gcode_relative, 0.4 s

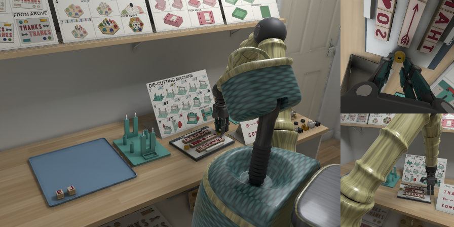R 569 -693 51, -3 -16 -99, 99 -17 0, 25. Camera -225 672 914, 58 -68 -45, -75 -66 3

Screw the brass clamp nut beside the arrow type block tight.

G91 G1 X-7.8 Y6.2 Z-0.1 A-0.1 B0.1 C-37.2 S20.6
